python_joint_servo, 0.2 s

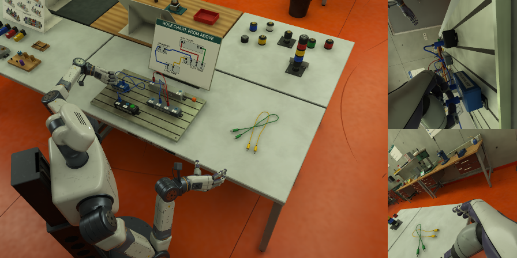R joints 22 9 -21 140 0 -89 95, 519 -83 235, 58 72 -38, 76 -65 -6, 96, tips 15 -12 123, 21 106 124, 4 106 125, -13 107 122, -28 104 102. L joints 125 123 -117 55 -39 84 15, 254 753 73, 83 24 -50, -29 96 -3, 1, tips 15 -35 106, 18 -57 108, 6 -45 63, -10 -43 56, -22 -42 51. Torso joints 629. Base. Camera 272 -761 1400, 17 60 -78, 95 -31 -4
right.servo_j([0.381, 0.160, -0.366, 2.447, 0.002, -1.546, 1.663])
right.gripper.move(0.096)
right.move_thumb(0.015, -0.012, 0.123)
right.move_index(0.021, 0.106, 0.124)
right.move_middle(0.004, 0.106, 0.125)
right.move_ring(-0.013, 0.107, 0.122)
right.move_little(-0.028, 0.104, 0.102)
left.servo_j([2.188, 2.145, -2.036, 0.966, -0.683, 1.468, 0.266])
left.gripper.move(0.001)
left.move_thumb(0.015, -0.035, 0.106)
left.move_index(0.018, -0.057, 0.108)
left.move_middle(0.006, -0.045, 0.063)
left.move_ring(-0.010, -0.043, 0.056)
left.move_little(-0.022, -0.042, 0.051)
torso.move(0.629)
base.move(0.000, 0.000, 0.000)

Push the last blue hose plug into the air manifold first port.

right.servo_j([0.387, 0.154, -0.375, 2.441, -0.006, -1.549, 1.663])
left.servo_j([2.259, 2.115, -2.118, 0.864, -0.657, 1.510, 0.238])
left.gripper.move(0.000)
left.move_thumb(0.022, -0.061, 0.089)
left.move_index(0.026, -0.030, 0.085)
left.move_ring(-0.010, -0.043, 0.055)
left.move_little(-0.021, -0.042, 0.051)
